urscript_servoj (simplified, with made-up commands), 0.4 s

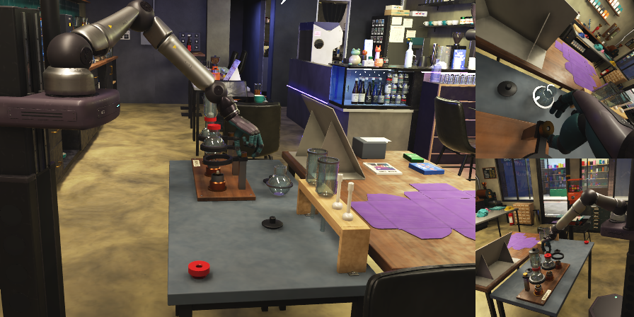R joints -72 71 -44 89 38 12 29, 534 327 150, -1 0 -100, 100 -10 -1, 35, tips 7 20 124, 23 70 125, 6 70 125, -10 40 66, -21 40 59. Torso joints 824. Base. Camera 598 -1229 544, -6 96 -26, 100 7 3
servoj([-1.2549, 1.2311, -0.7599, 1.5597, 0.6712, 0.2030, 0.5135])
rq_move(161)
set_thumb([0.007, 0.020, 0.124])
set_index([0.023, 0.070, 0.125])
set_middle([0.006, 0.070, 0.125])
set_ring([-0.010, 0.040, 0.066])
set_little([-0.021, 0.040, 0.059])
set_torso([0.824])
set_base([0.000, 0.000, 0.0000])

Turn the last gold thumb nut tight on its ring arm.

servoj([-1.3805, 1.2477, -0.8132, 1.5989, 0.7264, 0.2300, 0.5590])
rq_move(174)
set_thumb([0.017, 0.025, 0.124])
set_base([0.000, 0.000, 0.0002])
